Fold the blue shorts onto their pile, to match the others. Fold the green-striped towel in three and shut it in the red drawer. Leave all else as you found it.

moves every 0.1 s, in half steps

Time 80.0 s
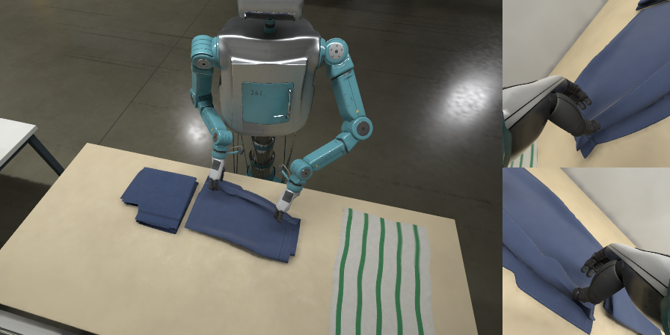C552 R458766436500600500463500407036t515521624i521572626m504572626e436713525 L528764398500600500548500588036t515479624i522428625m504428625e600696456

R498524496 L500526496
R498526498 L500528496
R498526498e493500495 L498526498
R498522496 L498522498
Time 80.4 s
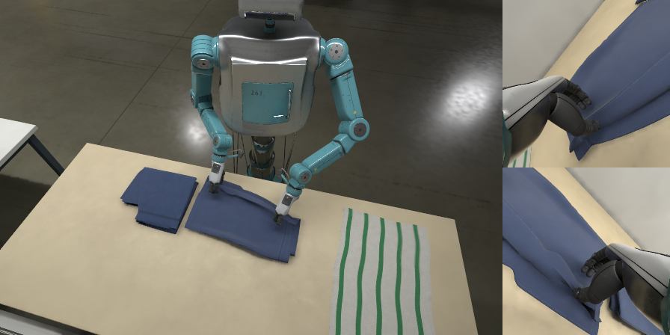C552 R458771435500600500463500407036t515521624i521572626m504572626e435714524 L527770397499600500548500588036t515479624i522428625m504428625e597698457

R498516496 L498518496
R500510500 L500510498
R500504500 L500504500
hold
hold
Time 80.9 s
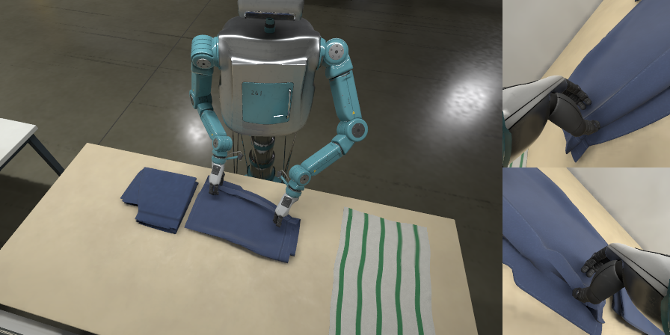C552 R458773435500600500463500407036t515521624i521572626m504572626e435714523 L527772397500600500548500588036t515479624i522428625m504428625e596699457

R500500502t500503500i500497500m500497500 L502500500t500496500i500503500m500503500
R500500504t501505499i500497499m500498499 L502500502t500495500m500501500
R503500506t501515497i500490498m500495498 L502500504t501485497i499509498m500504499
R502500504t500504500i500496500m500496500 L503500506t500496500i500504500m500504500
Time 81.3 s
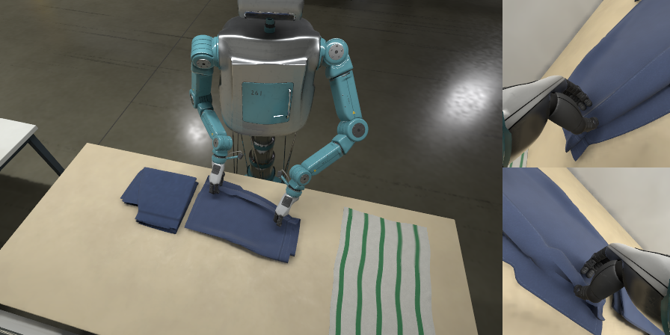C552 R458773436500600500463500407022t516530623i521565624m504568624e435714524 L528772397499600500548500588022t516470623i521434625m504431625e596699457

R502500504t500501501i500498501 L503500506t500498500i500504500m500504500
R502500504t500499502i500498501m500497501 L502500504t499501502i500502501m500504501
R502500504t500502500i500496500m500496500 L502500504t500498500i500504500m500504500
R500500504t500504500i500495500m500495500 L502500504t500497500i500504500m500505500
